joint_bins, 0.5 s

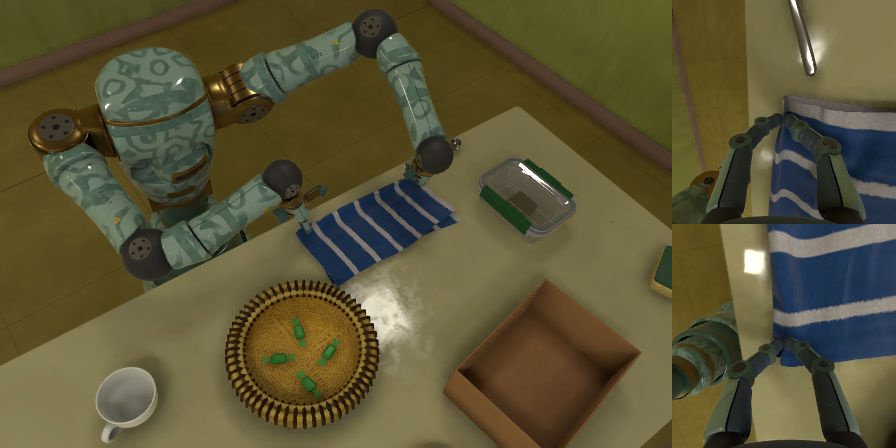R joints 86 -10 -76 92 77 -92 91, 297 193 16, -3 24 -97, 99 15 0, 0, tips 0 -6 98, 0 4 99. L joints -9 119 -10 97 -69 88 10, 268 451 17, -46 13 -88, 89 14 -44, 0, tips 0 5 97, 0 -6 98. Torso joints 261. Camera 889 -52 902, -52 28 -81, 43 90 4

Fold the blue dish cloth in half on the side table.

128 128 128 128 128 128 128 0 128 128 128 128 128 128 86 137 153 104 142 146 114 0 128 128 128 128 128 128 128
